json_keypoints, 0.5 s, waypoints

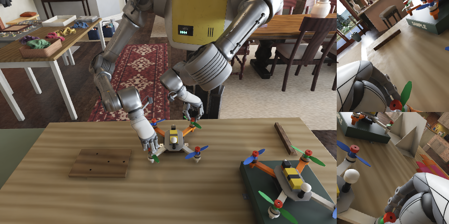R 458 -86 905, 0 0 -100, 58 82 0, 14, tips 16 35 134, 26 65 136, 7 64 135, -11 46 60. L 204 21 906, 0 0 -100, 34 -94 0, 14, tips 16 -35 133, 25 -65 135, 7 -65 135, -12 -47 60. Base. Camera 976 221 1532, -74 -31 -59, -37 93 -3
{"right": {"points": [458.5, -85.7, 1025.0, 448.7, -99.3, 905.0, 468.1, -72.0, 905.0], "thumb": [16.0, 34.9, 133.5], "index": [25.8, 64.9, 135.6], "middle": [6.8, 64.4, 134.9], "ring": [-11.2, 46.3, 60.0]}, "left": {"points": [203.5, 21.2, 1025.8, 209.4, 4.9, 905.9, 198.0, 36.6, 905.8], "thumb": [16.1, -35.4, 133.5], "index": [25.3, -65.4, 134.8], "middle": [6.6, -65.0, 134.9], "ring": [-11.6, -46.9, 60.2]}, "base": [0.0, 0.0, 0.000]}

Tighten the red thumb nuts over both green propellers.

{"right": {"points": [458.0, -83.2, 1025.2, 452.3, -91.6, 905.2, 464.0, -75.0, 905.2], "thumb": [16.0, 44.6, 131.5], "index": [24.9, 58.7, 133.6], "middle": [6.8, 60.4, 132.9], "ring": [-11.1, 45.5, 60.7]}, "left": {"points": [203.6, 21.0, 1025.9, 207.2, 11.1, 905.9, 200.4, 29.9, 905.9], "thumb": [15.3, -47.1, 130.3], "index": [24.1, -59.5, 132.9], "middle": [6.5, -58.9, 132.6], "ring": [-11.6, -46.9, 60.3]}, "base": [0.0, 0.1, 0.000]}
